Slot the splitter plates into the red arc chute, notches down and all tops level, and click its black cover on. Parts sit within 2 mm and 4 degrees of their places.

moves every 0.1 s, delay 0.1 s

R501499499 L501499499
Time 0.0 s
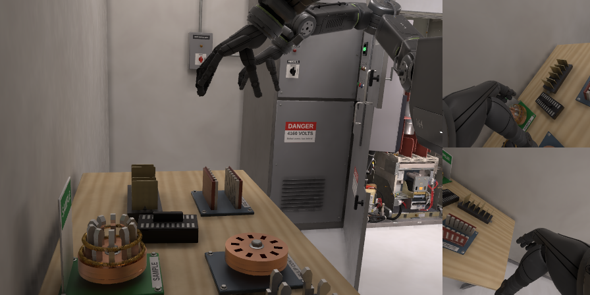C513 R529522541500600500400500506081t513490603i518589604m503590605r489590602l476588586e620469574 L506516436500600500600500494081t513510603i518411604m503410605r489410602l476412586e565464367

B501496500
B503487500
B507474500
B510462500
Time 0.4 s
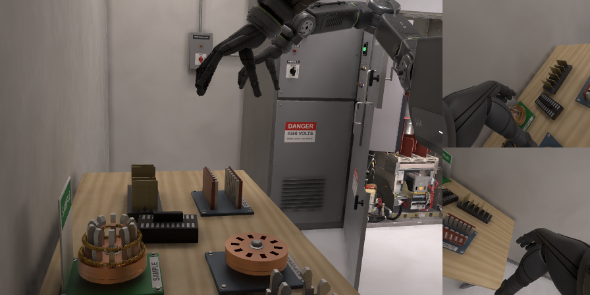C513 R528521544500600501400500506081t513490603i518589604m503590605r489590602l476588586e619468578 L506516439500600501600500494081t513510603i518411604m503410605r489410602l476412586e564464371

L500500507 B512451500
B514444500
R502500502 B515440500
B515441500
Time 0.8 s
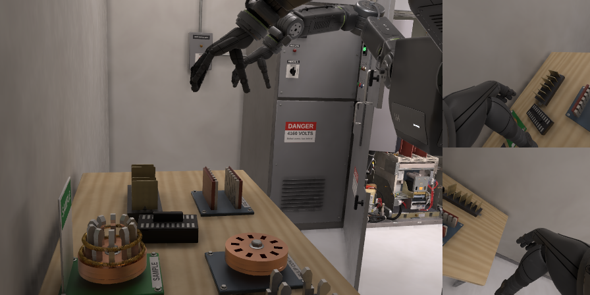C513 R524522568500600500400500506081t513490603i518589604m503590605r489590602l476588586e614468600 L501516463500600500600500494081t513510603i518411604m503410605r489410602l476412586e560464394

B514445500
B513452500
B510461500
B507472500
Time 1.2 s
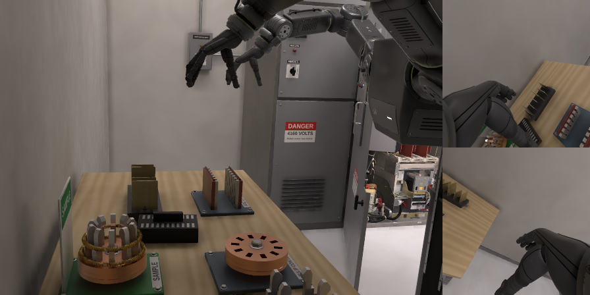C513 R520522589500600500400500506081t513490603i518589604m503590605r489590602l476588586e611468621 L497516484500600500600500494081t513510603i518411604m503410605r489410602l476412586e556464414

B503486500
hold
hold
hold
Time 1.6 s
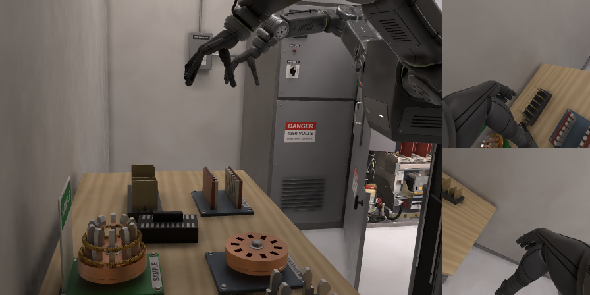C513 R520522592500600500400500506081t513490603i518589604m503590605r489590602l476588586e610468624 L497516486500600500600500494081t513510603i518411604m503410605r489410602l476412586e556464417

hold
hold
hold
hold
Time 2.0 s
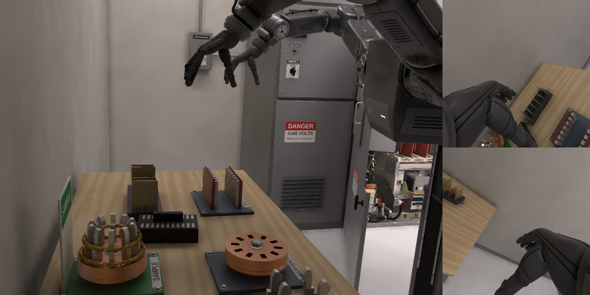C513 R519522593500600500400500506081t513490603i518589604m503590605r489590602l476588586e610469624 L496516487500600500600500494081t513510603i518411604m503410605r489410602l476412586e555464418

hold
hold
hold
hold
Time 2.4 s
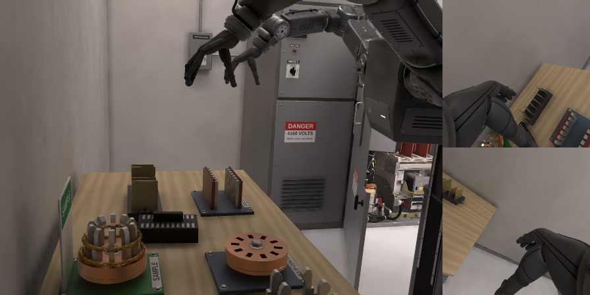C513 R519522592500600500400500506081t513490603i518589604m503590605r489590602l476588586e610469624 L497516487500600500600500494081t513510603i518411604m503410605r489410602l476412586e555464418

hold
Lm500502500
Li498500500m500517498r500511501l500503502
Li496500500m500540486r500539494l501520506
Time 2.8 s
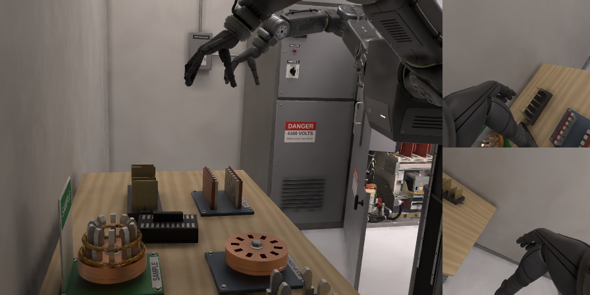C513 R519522592500600500400500506081t513490603i518589604m503590605r489590602l476588586e610469624 L497516487500600500600500494081t513510603i517411604m503415605r490412602l476413586e555464418

Li496500500m501548466r501552474l505547495
Li497500500m502535461r502543458l506552471
Lm502515470r502521460l504535461
Ll501511468
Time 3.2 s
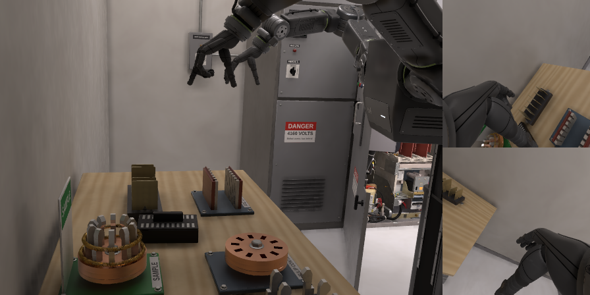C513 R519522592500600500400500506081t513490603i518589604m503590605r489590602l476588586e610469624 L497516487500600500600500494061t513510603i513411604m505462567r491466565l482468565e555464418

hold
Lt500499500i500501500r500500497l501499495
L499501499500502501500t500494501i500506501
L497504499499505501500t500488501i500511501
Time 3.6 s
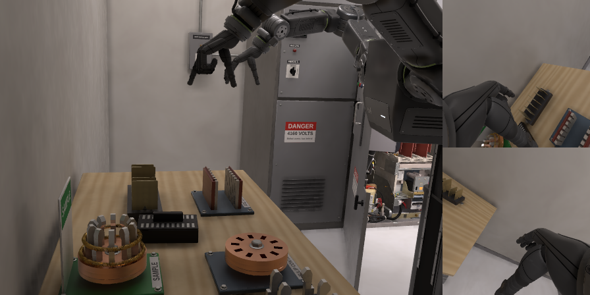C513 R519522592500600500400500506081t513490603i518589604m503590605r489590602l476588586e610469624 L497516487500600500600500494058t513509604i513413604m505463563r492466556l482467551e555464418

L493509499498510502500t500485501i500515501
L489515499497514504500t500487500i500514500
L484519499496518505500t500488500i500513500
L481523499496522506500t500487500i500512500
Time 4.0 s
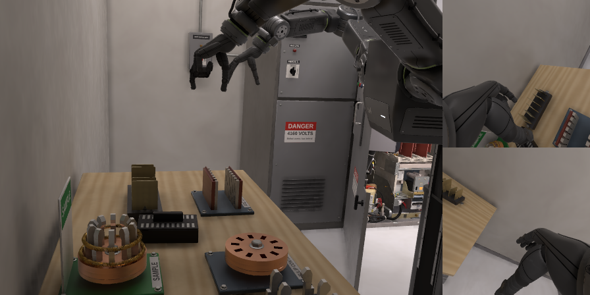C513 R519522592500600500400500506081t513490603i518589604m503590605r489590602l476588586e610469624 L493520487497600497598503482034t513493604i513430605m505463563r492466556l482467550e554467417

L479524499495524506500t500487500i500512500
L479526499495525506500t500490500i500512500
L479526500495525507500t500491500i500510500e491519497
L478526500495525507500t500492500i500504500
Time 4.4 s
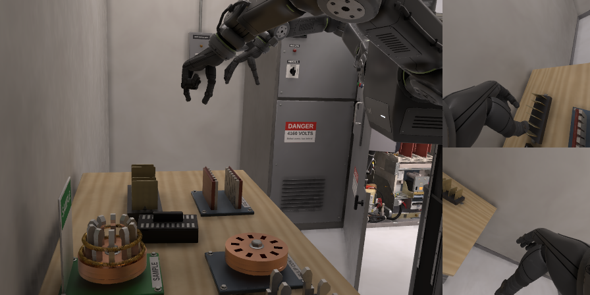C513 R519522592500600500400500506081t513490603i518589604m503590605r489590602l476588586e610469624 L486527487490599494590507457014t513480605i513444605m505463563r492466556l482467550e551473415

L478526500495525507500t500497500i500503500
L478526499495526507500t500498500i500501500
L478526499496526507500t500491497i501512497m500500499r500500498l500500499
L479526499496526507500t500499500i500501500m500501500r500500499
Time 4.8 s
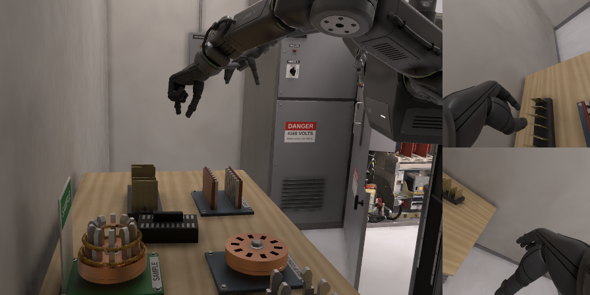C513 R519522592500600500400500506081t513490603i518589604m503590605r489590602l476588586e610469625 L479535488481598493575510434006t513475604i513449605m506463562r492466556l482467550e548479415

L478526499495525507500t500490497i501509497m500500499r500500499
L479526499495525507500t500503501i499494501m500500501r500500501
L479526500495525507500l500500501
L479527500495525507500i499494502
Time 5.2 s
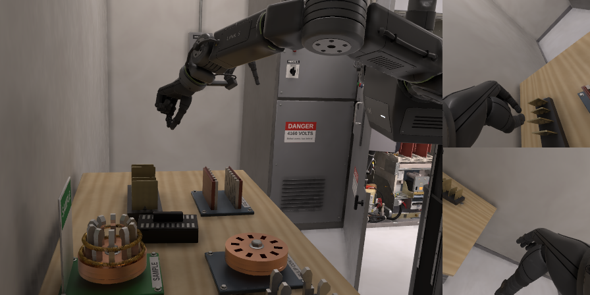C513 R519522592500600500400500506081t513490603i518589604m503590605r489590602l476588586e610469625 L472543488473596494554510417003t513472604i513450604m506463563r492466555l482467550e544487416

L478528499495524506500
L478531499496521506500m500500499
L477534499497516504500
L478536499
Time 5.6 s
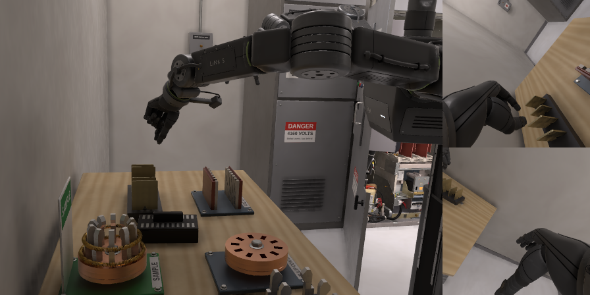C513 R519522592500600500400500506081t513490603i518589604m503590605r489590602l476588586e610469625 L465552488467594497534509406006t513474604i513448605m506463562r492466556l482467550e541499419

L481533500e489528518
L485527499e493519516
L491518499e496512511
L496510499500500501500
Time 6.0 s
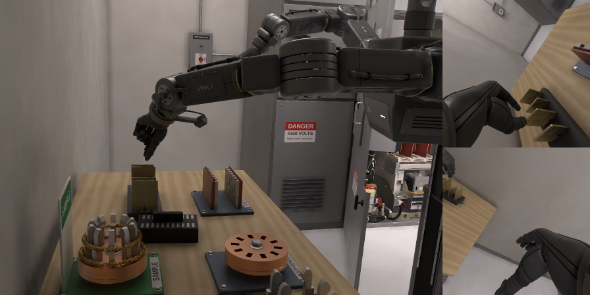C513 R519522592500600500400500506081t513490603i518589604m503590605r489590602l476588586e610469625 L459561489466594498530509405006t513474604i513448605m506463562r492466556l482467550e538506424

hold
hold
hold
hold
hold
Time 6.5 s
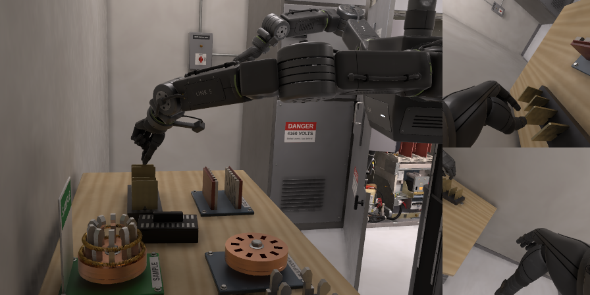C513 R519522592500600500400500506081t513490603i518589604m503590605r489590602l476588586e610468625 L459563489465594498530509405006t513474604i513448605m506463562r492466556l482467550e538507425

hold
hold
L502498499
hold
L502498499
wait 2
L501504499
L501510499
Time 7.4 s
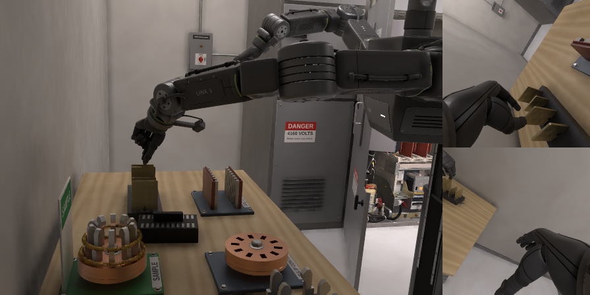C513 R519522592500600500400500506081t513490603i518589604m503590605r489590602l476588586e610468625 L459562489465594498530509405006t513474604i513448605m506463562r492466556l482467550e538506425

L501515499
L501515499
L501510499
hold
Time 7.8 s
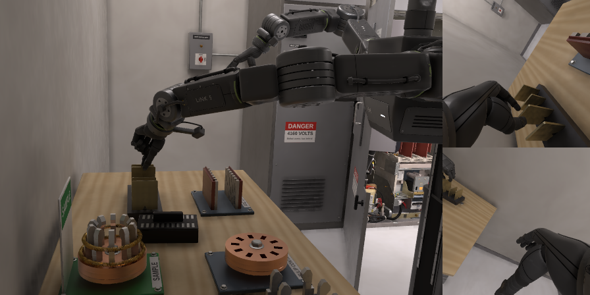C513 R519522592500600500400500506081t513490603i518589604m503590605r489590602l476588586e610468625 L459567488465594498530509405006t513474604i513448605m506463562r492466556l482467550e538509425

hold
Lt500498500i501503500
Lt500495500i501505500
Li501505500
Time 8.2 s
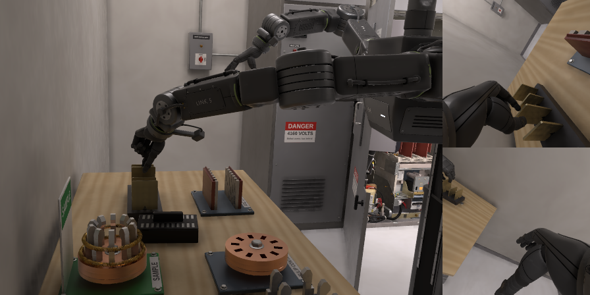C513 R519522592500600500400500506081t513490603i518589604m503590605r489590602l476588586e610468625 L459567488465594498530509405004t513473604i514450606m506463562r492466556l482467550e538509425

Lt499496500i500505500
Lt499496500i500505500
Lt500496500i501505499
Lt500496500
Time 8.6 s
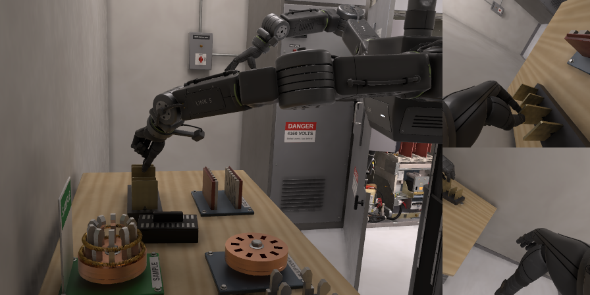C513 R519522592500600500400500506081t513490603i518589604m503590605r489590602l476588586e610468625 L459567488465594498530509405000t512468605i514455606m506463562r492466556l482467550e538509425

Lt501498499i501504499
Lt501493498i501508498m500500499r500500498l500500499
Lt501491496i501511496m500500497l501500498
Lr500500497
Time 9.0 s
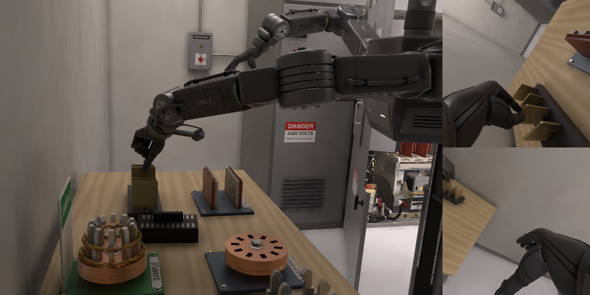C513 R519522592500600500400500506081t513490603i518589604m503590605r489590602l476588586e610468625 L459567488465594498530509405000t512468605i514456606m506463561r492466555l482467550e538509425

Lt501490496m500500497l501500498
Lm500500497r500500498l501500498
L502498499t501490497r500500498
L502491499m500500497r500500498l500500498
L502481499
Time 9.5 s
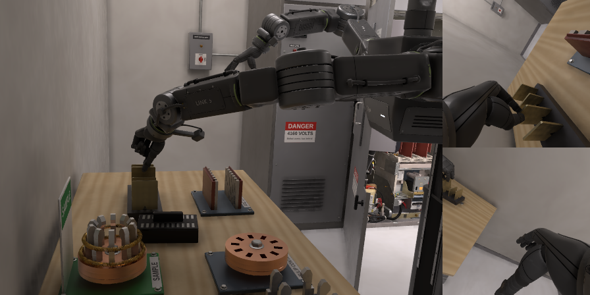C513 R519522592500600500400500506081t513490603i518589604m503590605r489590602l476588586e610468625 L459567488465594498530509405000t512468604i514457605m506463557r492467552l483467547e538509425

L504467500m500500498r500500498l500500498
L510455502m500500498r500500498
L524449505e509464484
L540450506t502490497m500499498r500499498l500499498e515457477
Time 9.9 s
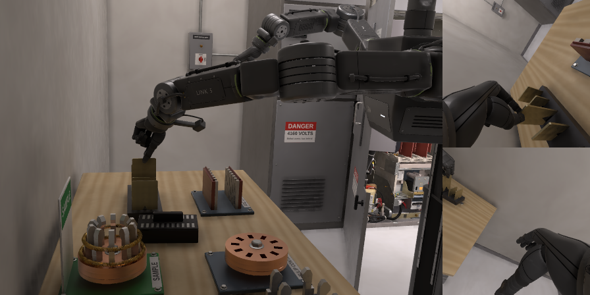C513 R519522592500600500400500506081t513490603i518589604m503590605r489590602l476588586e610468625 L460558489465594498530509405000t512467604i514457605m506463554r492467550l482467545e539503422

L554457499
L564466489
L569475481
L571484477r499499499l500499499e540481455
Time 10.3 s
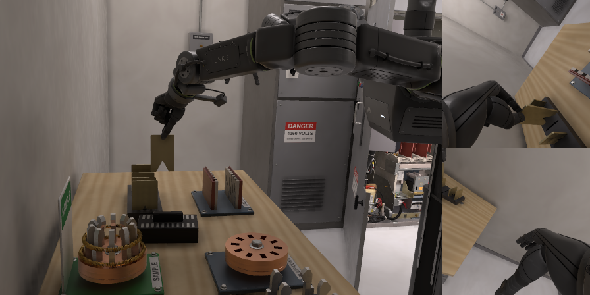C513 R519522592500600500400500506081t513490603i518589604m503590605r489590602l476588586e610469625 L475545488464593498530509405000t512467604i514456605m506462553r492466548l482466543e547491411

L570494484e537486462
L568503494
L561510503
L552512508r500499499
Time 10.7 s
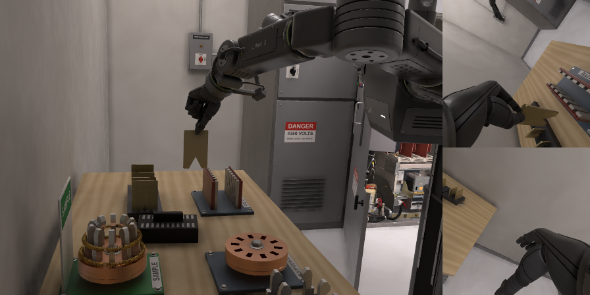C513 R519522592500600500400500506081t513490603i518589604m503590605r489590602l476588586e610469624 L495543482464593498530509405000t512467604i514456605m506462553r491465547l482465543e557488400

L540511508
L530509507
L519505504
hold
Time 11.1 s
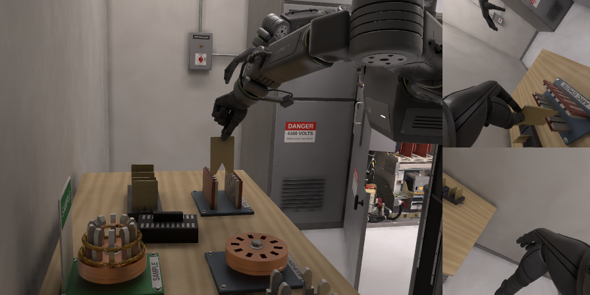C513 R519522592500600500400500506081t513490603i518589604m503590605r489590602l476588586e610469624 L507547484465594498530509405000t512467604i514456605m506462553r491464547l482465542e559489397

hold
hold
hold
hold
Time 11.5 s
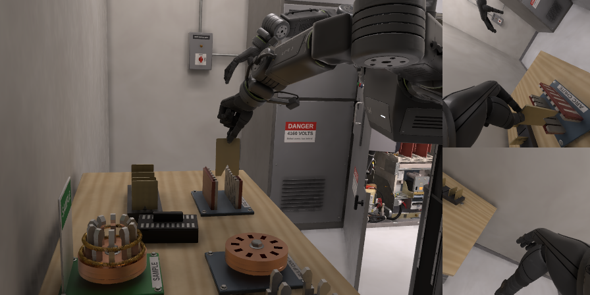C513 R519522592500600500400500506081t513490603i518589604m503590605r489590602l476588586e610469624 L508547484465594498530509405000t512467604i514456605m506462553r491464547l482465542e559489397

hold
hold
hold
L501500500
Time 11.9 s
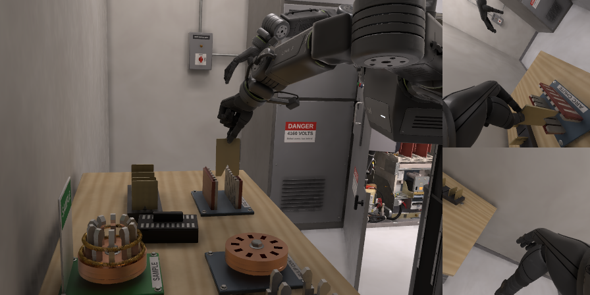C513 R519522592500600500400500506081t513490603i518589604m503590605r489590602l476588586e610469624 L508547484465594498530509405000t512467604i514456605m506462553r491464547l482465542e559489397

hold
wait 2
L502503500501499502500
L502505500502499504500
L502507499502499504500
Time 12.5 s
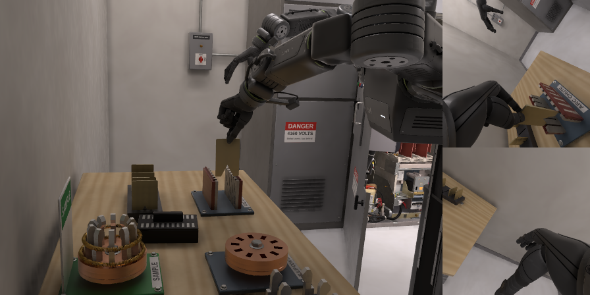C513 R519522592500600500400500506081t513490603i518589604m503590605r489590602l476588586e610469624 L508548485465593498530509405000t512467604i514456605m506462553r491464547l482465542e559490397

L502507499
L502508499
L502510500
L501514500
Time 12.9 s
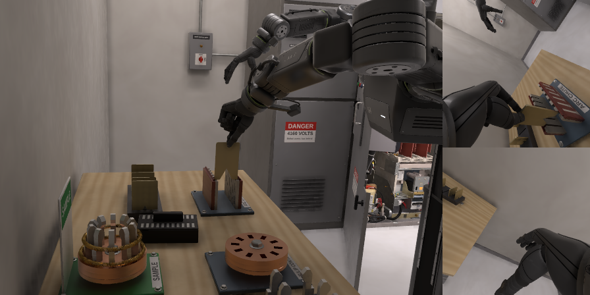C513 R519522592500600500400500506081t513490603i518589604m503590605r489590602l476588586e610469624 L508550484462592499530512405000t512467604i514456605m506462553r491464547l482465542e559493396

L501518500
L501524500
L502527500e494514503
L502528499
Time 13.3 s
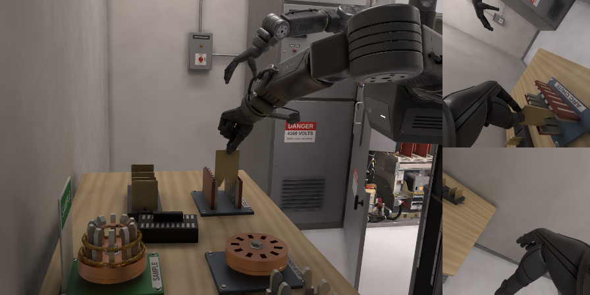C513 R519522592500600500400500506081t513490603i518589604m503590605r489590602l476588586e610469624 L508556485462592499530512405000t512467604i514456605m506462553r491464547l482465542e558497396

L502527499
L501523499
L501517500
L501510500
